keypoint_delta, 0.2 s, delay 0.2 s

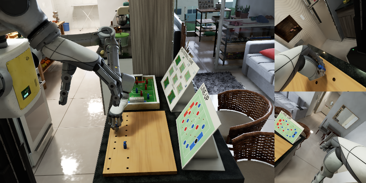R -121 247 469, 0 100 0, 100 0 0, 104, tips 9 -10 133, 25 112 135, 7 113 135, -11 113 131. L -137 685 971, 0 100 0, 41 0 91, 7, tips 17 -39 134, 26 -64 136, 7 -60 135, -11 -44 69. Base. Camera 730, -2 45 89, 100 5 0

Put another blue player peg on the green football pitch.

R500500500 L504438537497500493503499505t501495499i499505499m500501500r500499496 B500500500
